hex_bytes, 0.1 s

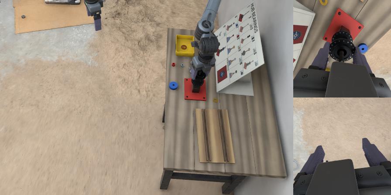R -197 1056 1097, 0 100 0, 42 0 -91, 94. L 311 1200 905, 0 100 0, -95 0 -31, 57. Base. Camera 2153, 4 84 54, 100 -5 0

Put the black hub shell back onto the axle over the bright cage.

8008008008008008000007FB7F680D800800800369800800800
